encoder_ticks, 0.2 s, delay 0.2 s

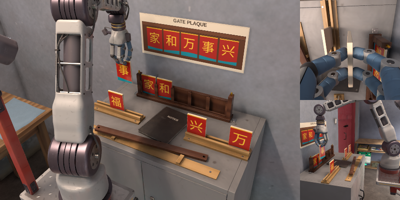R joints -20 21 91 0 68 20, 792 188 242, 0 0 -100, 100 -1 0, 2, tips 18 -8 145, 18 10 145, -18 9 145, -18 -9 145. Torso joints 435. Base. Camera -154 -545 837, 70 44 -56, 50 -86 -6
1824,2287,3082,2051,2822,2276,2,18,-8,145,18,10,145,-18,9,145,-18,-9,145,435,0,0,2048

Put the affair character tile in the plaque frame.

1941,2297,3066,2048,2828,2161,0,18,10,135,18,-17,130,-18,-17,131,-18,16,131,435,0,0,2048
